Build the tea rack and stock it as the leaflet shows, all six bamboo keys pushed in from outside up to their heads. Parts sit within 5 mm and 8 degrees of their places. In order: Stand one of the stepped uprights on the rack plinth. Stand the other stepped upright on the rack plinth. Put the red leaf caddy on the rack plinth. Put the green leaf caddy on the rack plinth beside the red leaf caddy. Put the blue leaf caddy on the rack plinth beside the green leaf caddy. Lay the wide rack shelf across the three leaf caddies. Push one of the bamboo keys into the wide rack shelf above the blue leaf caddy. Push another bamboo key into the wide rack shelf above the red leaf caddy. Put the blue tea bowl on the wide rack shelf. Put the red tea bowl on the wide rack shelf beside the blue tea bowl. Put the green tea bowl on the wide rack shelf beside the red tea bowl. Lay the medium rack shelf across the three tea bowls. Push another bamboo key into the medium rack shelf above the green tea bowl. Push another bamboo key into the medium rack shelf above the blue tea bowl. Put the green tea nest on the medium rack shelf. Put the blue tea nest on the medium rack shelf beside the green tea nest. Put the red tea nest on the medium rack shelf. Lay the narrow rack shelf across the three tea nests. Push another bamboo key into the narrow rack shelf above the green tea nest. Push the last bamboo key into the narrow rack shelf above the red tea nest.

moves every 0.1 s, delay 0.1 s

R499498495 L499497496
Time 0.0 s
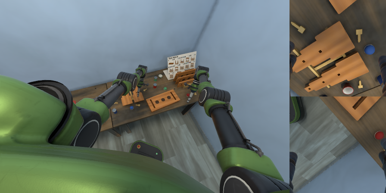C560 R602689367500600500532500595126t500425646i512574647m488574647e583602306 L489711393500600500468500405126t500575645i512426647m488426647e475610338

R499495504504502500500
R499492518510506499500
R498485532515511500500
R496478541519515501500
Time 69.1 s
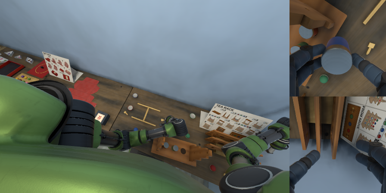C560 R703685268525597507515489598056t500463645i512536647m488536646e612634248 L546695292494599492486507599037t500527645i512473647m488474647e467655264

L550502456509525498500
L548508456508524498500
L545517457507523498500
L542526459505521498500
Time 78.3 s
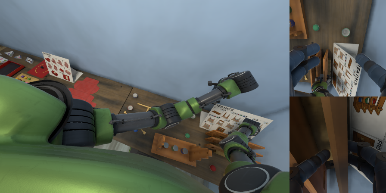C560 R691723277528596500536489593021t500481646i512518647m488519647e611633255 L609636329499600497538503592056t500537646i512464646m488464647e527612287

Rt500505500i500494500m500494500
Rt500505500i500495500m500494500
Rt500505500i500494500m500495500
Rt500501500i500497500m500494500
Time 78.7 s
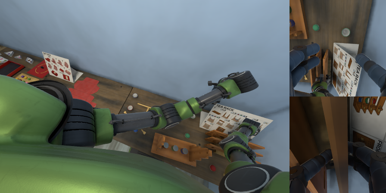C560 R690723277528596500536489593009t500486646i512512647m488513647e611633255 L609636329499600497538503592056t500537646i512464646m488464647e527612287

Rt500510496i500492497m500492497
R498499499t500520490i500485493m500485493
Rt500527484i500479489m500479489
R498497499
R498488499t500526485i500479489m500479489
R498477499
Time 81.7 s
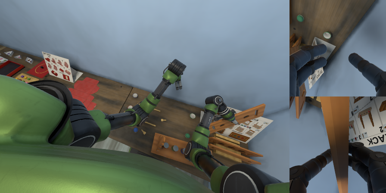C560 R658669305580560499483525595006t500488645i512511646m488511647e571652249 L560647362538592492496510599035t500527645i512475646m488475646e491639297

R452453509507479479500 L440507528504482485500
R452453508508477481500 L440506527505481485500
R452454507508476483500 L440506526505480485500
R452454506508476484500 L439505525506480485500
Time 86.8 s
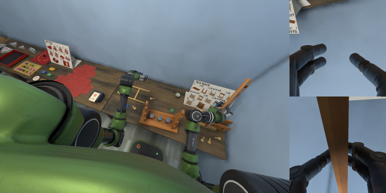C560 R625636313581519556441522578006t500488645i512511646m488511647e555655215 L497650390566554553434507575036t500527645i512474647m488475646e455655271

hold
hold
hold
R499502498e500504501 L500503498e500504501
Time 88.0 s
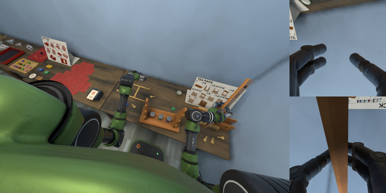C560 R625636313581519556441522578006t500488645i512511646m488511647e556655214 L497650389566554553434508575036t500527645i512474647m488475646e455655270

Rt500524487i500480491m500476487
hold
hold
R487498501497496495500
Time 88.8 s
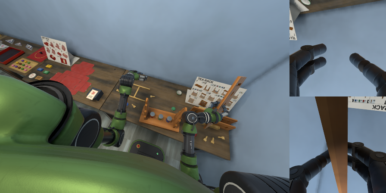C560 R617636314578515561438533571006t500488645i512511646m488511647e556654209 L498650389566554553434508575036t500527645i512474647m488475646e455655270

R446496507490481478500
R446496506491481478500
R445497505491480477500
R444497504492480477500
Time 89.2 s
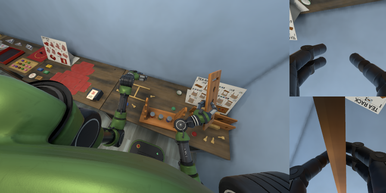C560 R598634317565505576436557551006t500488645i512511646m488511647e561652199 L498650389566554553434508575036t500527645i512474647m488475646e455655270

R444498503493479477500
R444500502494479478500
R444502501494480477500
R443505499494480477500
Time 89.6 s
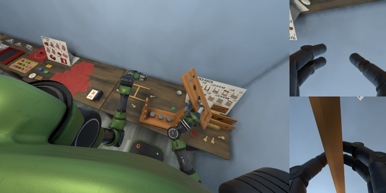C560 R578633319545498589444577530006t500488645i512511646m488511646e568649192 L498650389566554553434508575036t500527645i512474647m488475646e455655270

R443506498494480477500
R442508497495480477500
R442510496495481476500
R443512495496481475500
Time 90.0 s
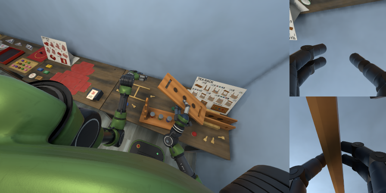C560 R558636319522496597463592512006t500488645i512511646m488511646e575647188 L498650390566554553434508575036t500527645i512474647m488475646e455655270

R447514495496483475500
R460515495497488477500
R474516496498494480500
R487519497499498487500
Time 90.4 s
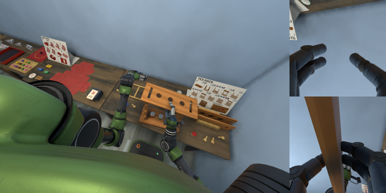C560 R539641318502498600490599502006t500488645i512511646m488510646e579646189 L498650390566554553434508575036t500527645i512474647m488475646e455655271

R495520498
R499514499
R500507499
hold
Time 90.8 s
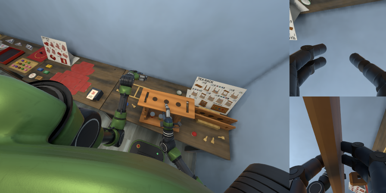C560 R536648317500500600501600500006t500488645i512511646m488510646e580646189 L498650390566554553434508575036t500527645i512474647m488475646e455655270

hold
R499498499
hold
R500501499503500499500
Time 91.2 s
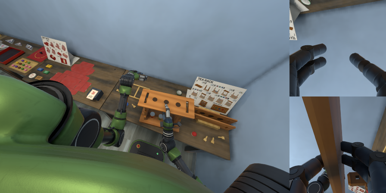C560 R536649317500500600501600500006t500488645i512511646m488510646e579646189 L498650390566554553434508575036t500527645i512474647m488475646e455655270

R500504498505500499500
R500506498506500499500m500478489
R500507498506500499500
R500508498
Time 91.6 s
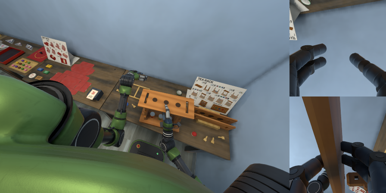C560 R536650317500496600502600504006t500488645i512511646m488510646e578647190 L498650390566554553434508575036t500527645i512474647m488475646e455655270

R500510498
R500511498501501500500
R499514499
R499518499
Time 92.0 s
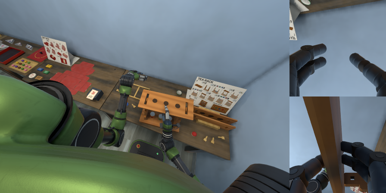C560 R536654317500493600502600507006t500488645i512511646m488510646e577647191 L498650390566554553434508575036t500527645i512474647m488475646e455655270

R499524499
R500525499
R500524499
R500525499
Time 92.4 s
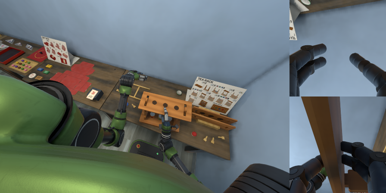C560 R536661317500493600502600507006t500488645i512511646m488510646e576649194 L498650390566554553434508575036t500527645i512474647m488475646e455655270

R499528499
R499532499
R499533499
R500533499
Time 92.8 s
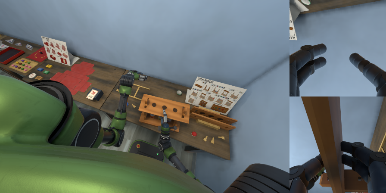C560 R536672316500493600502600507006t500488645i512511646m488510646e574650198 L498650390566554553434508575036t500527645i512474647m488475646e455655271

R500530499
R500520499
hold
hold
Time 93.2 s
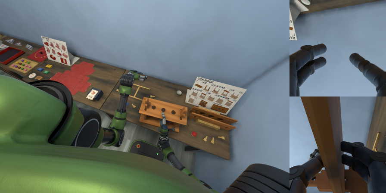C560 R536683316500493600502600507006t500488645i512511646m488510646e571652203 L498650389566554553434508575036t500527645i512474647m488475646e455655270

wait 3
R500499499
hold
hold
R500502499
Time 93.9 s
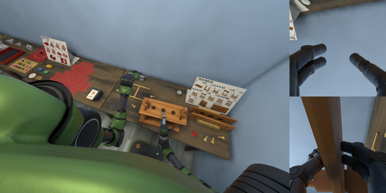C560 R537683316501493600502600507006t500488645i512511646m488510646e571652203 L498650389566554553434508575036t500527645i512474647m488475646e455655270

R500505498501500500500
R500507498
R500508499
R499509499501500500500
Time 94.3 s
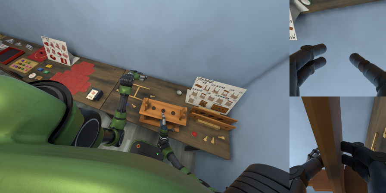C560 R537686316501493600502600507006t500488645i512511646m488510646e570653204 L498650389566554553434508575036t500527645i512474647m488475646e455655270

R499511499
R499516499
R500523499t500526486m500479490
R500528500
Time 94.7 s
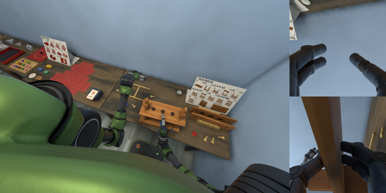C560 R537691316501492600502600508006t500488645i512511646m488510646e569653207 L498650389566554553434508575036t500527645i512474647m488475646e455655270

R500530499
R499530500
R500529499
R500524500
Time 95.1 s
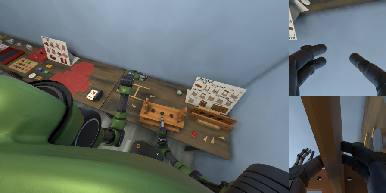C560 R537702316500492600502600508006t500488645i512511646m488510646e564655215 L498650389566554553434508575036t500527645i512474647m488475646e455655270

R500518499
R499510499
R499504499
hold
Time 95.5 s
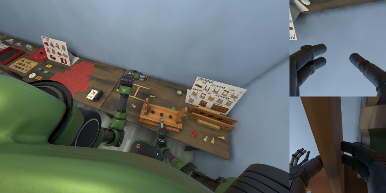C560 R537708316501492600502600508006t500488645i512511646m488510646e559656223 L498650389566554553434508575036t500527645i512474647m488475646e455655270

hold
hold
R500499499500500500500t500514494i500489496m500489496 L485502503497498505500
R500499497t500499500i500499500m500499500 L469504508494496509500
R496499485t500499500i500501500m500501500 L452506512490494513500
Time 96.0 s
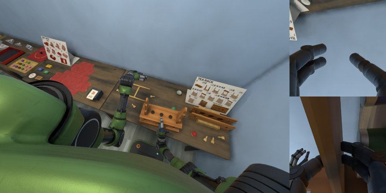C560 R537708316501492600502600508006t500487645i512511646m488510646e559656224 L497651390565555553433507574036t500527645i512474647m488475646e455655271

R492499471t500498500i500502500m500502500 L444507513488493515500
R488500458t500497499i500503499m500503499 L439507512486492516500
R487499455500499501500t500494499i500506499m500506499 L437506511486492516500
R489499463499496510500t500495500i500506500m500506500 L436505510485492514500
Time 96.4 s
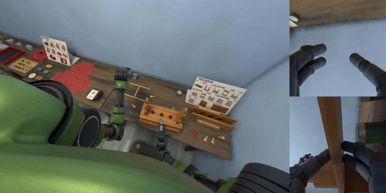C560 R534708308501492600502600508012t500485645i512514647m488514646e562656220 L478654394550571549427505568036t500527645i512474647m488475646e455654279

R490498476498493520500 L436505510485492513500
R488495489498490529500 L436505509485491512500
R484491496498488534500 L436505508485491511500
R478487501499488537500 L435504506484491510500
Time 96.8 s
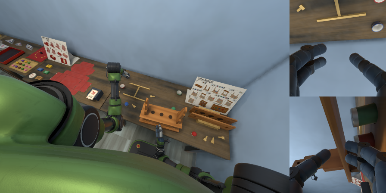C560 R530708299495494600482598505022t500480645i512519646m488519646e568655219 L455656398534586538420505560036t500527645i512474647m488475646e452651291

R474484504500489538500 L435502504485491509500
R471481508500491539500 L435501503485490508500
R470479510500493539500 L435501502486490507500
R469477512500496540500 L435501501486490506500
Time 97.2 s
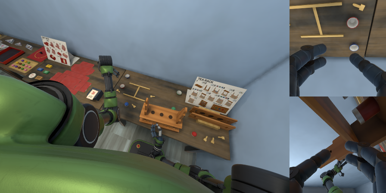C560 R522702300485491598440580498022t500480645i512520647m488519646e569655220 L432658399521595524413506549036t500527645i512474647m488475646e447646302

R469477513500498540500 L435500500487490505500
R468476515500500540500 L434499499488490505500
R469476516500501540500 L434499498490490504500
R470475517499503540500 L435498498491490504500
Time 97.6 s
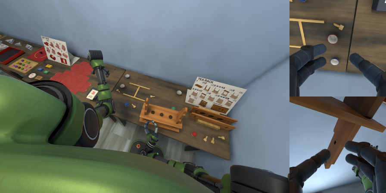C560 R511694304487484598409542495022t500480645i512520647m488519646e563656223 L408659399513599510408508537036t500527645i512474647m488475646e439639312

R472475517499504539500 L438498497492491504500
R473475518499506539500 L446497497493492503500
R475476520499507539500 L456497496495494502500
R477476521499508539500 L473497497498496502500
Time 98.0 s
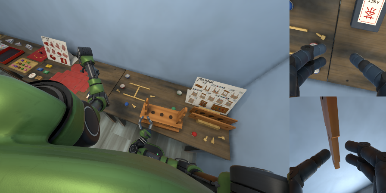C560 R501686311500482598400495499022t500480645i512520647m488519646e554656227 L386659398509600500404509526036t500527645i512474647m488475646e430632319

R479476522499509539500
R482477523499511538500
R484478525499512538500
R488479526499513538500
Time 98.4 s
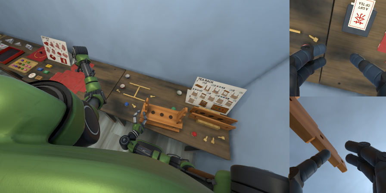C560 R494678319519488597414449510022t500480645i512520647m488519646e544655231 L380658398508600499403508522036t500527645i512474647m488475646e427630320

R490479528499513537500 L501499499500500500500
R494479529499515537500
R498480529499516536500
R503480529499518536500
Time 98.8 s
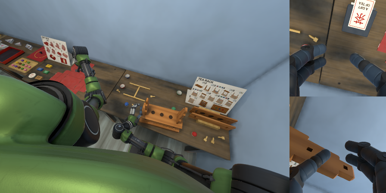C560 R490671329537502593448417523022t500480645i512520647m488519646e535652238 L380659398508600499403508522036t500527645i512474647m488475646e427630320

R507482529499519535500
R511483529499520534500
R514484528499521533500
R519486526499523532500
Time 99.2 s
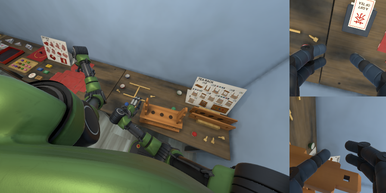C560 R492665339553523582494405531022t500480645i512520647m488519646e530649247 L380658398508600499403508522036t500527645i512474647m488475646e427630320

R521488523499523530500
R516491515499516521500
hold
R503498500500502503500
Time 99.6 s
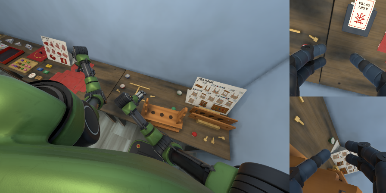C560 R498662347560545566535411528022t500480645i512520647m488519646e529646255 L380659398508600499403508522036t500527645i512474647m488475646e427630320

hold
hold
hold
hold
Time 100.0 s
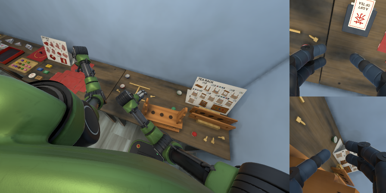C560 R499662348560547565538412528022t500480645i512520647m488519646e529645256 L380658398508600499403508522036t500527645i512474647m488475646e427630320

hold
R502500499 L502498499
L502498498
hold
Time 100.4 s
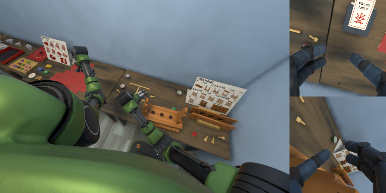C560 R499662348560547565538412528022t500480645i512520647m488519646e529646256 L380658398508600499403508522036t500527645i512474647m488475646e427630320

hold
hold
R512497505500510510500
R524495510499519519500
R535494513498527526500
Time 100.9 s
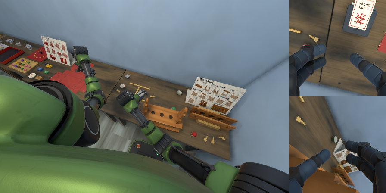C560 R500662348560548564541413527022t500480645i512520647m488519646e529645257 L380658398508600499403508522036t500527645i512474647m488475646e427630320

R541497512496529527500
R547499508495531526500
R552502504494531524500
R558506498493531522500
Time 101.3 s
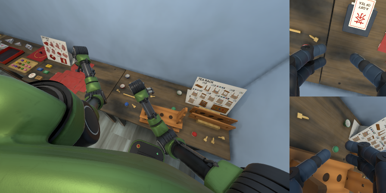C560 R513661352560570540572432510022t500480645i512520647m488519646e534644264 L380658397508600499403508522036t500527645i512474647m488475646e427630320

R563509494492530520500
R566512490491529517500
R566514487491526515500
R566515484492524513500
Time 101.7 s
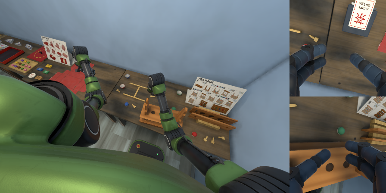C560 R534665351549586512587452486022t500480645i512520647m488519646e545645267 L380658397508600499403508522036t500527645i512474647m488475646e427630320

R565517481493522511500
R564518479493521510500
R563518478494519509500
R562519477495518508500
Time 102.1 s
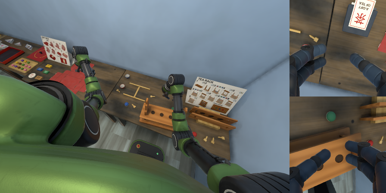C560 R556671345536593491586463465022t500480645i512520647m488519646e556647264 L380658397508600499403508522036t500527645i512474647m488475646e427630320

R561520476496517507500
R561521474496516506500
R560521473497516505500
R560522472498515505500
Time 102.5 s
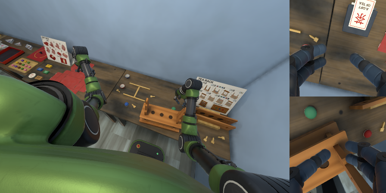C560 R578678337524595479580469449022t500480645i512520647m488519646e564649260 L380658397508600499403508522036t500527645i512474647m488475646e426630320

R559523472499515504500
R558523471500514503500
R557524470501513502500
R557525470502513501500
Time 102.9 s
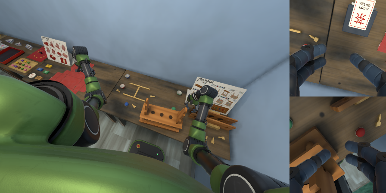C560 R598686328513595473571472436022t500480645i512520647m488519646e571650254 L379658397508600499403508522036t500527645i512474647m488475646e426630320

R557525469503513499500
R557525469504512498500
R556525468504512498500
R555525468505511497500
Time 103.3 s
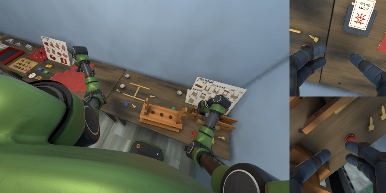C560 R618695317508596474560475424022t500480645i512520647m488519646e575651249 L379658397508600499403508522036t500527645i512474647m488475646e426630320

R555525467505511496500
R555525467506511494500
R555524467507511493500
R554525467507510491500
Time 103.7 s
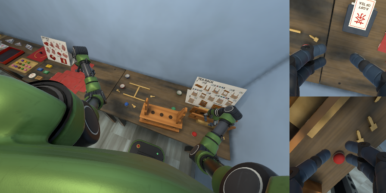C560 R638704307509597479548478415022t500480645i512520647m488519646e579652244 L379658398508600499403508522036t500527645i512474647m488475646e426630320

R554525467508510490500
R553525467508510489500
R554524467508510488500
R553524467508511486500
